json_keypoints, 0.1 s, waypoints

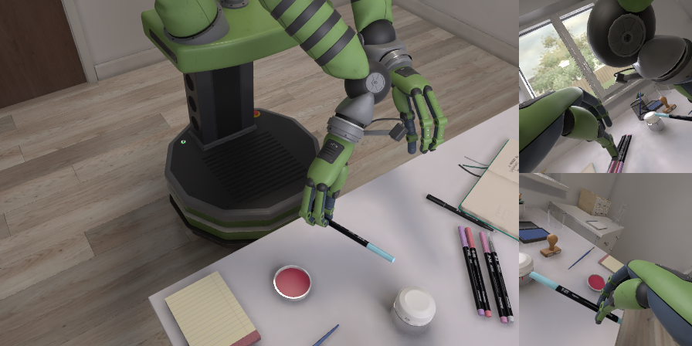R 751 -265 77, 13 -7 -99, 21 -97 9, 7, tips 15 29 146, 22 51 143, 6 51 143. L 764 -66 166, 64 -17 -75, -72 19 -66, 35, tips 15 -16 147, 23 -66 144, 6 -66 143. Camera 1124 -649 713, -59 38 -71, 54 84 0
{"right": {"points": [735.9, -256.8, 195.7, 748.2, -251.8, 75.7, 754.0, -278.0, 78.3], "thumb": [14.7, 28.9, 146.4], "index": [22.4, 50.5, 142.5], "middle": [6.2, 51.2, 143.1]}, "left": {"points": [687.2, -45.1, 256.1, 744.1, -60.3, 147.9, 784.2, -70.8, 184.7], "thumb": [15.2, -15.6, 146.5], "index": [23.3, -66.4, 143.6], "middle": [5.9, -65.8, 143.2]}}

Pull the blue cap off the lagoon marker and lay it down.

{"right": {"points": [720.4, -254.5, 201.2, 739.4, -259.3, 82.4, 749.6, -276.0, 86.4], "thumb": [16.1, 45.7, 145.4], "index": [21.0, 42.4, 139.0], "middle": [5.8, 46.9, 141.1]}, "left": {"points": [682.5, -63.3, 244.8, 739.4, -78.5, 136.5, 779.8, -89.1, 173.7], "thumb": [15.3, -15.3, 146.5], "index": [23.5, -66.7, 143.8], "middle": [5.9, -66.0, 143.3]}}
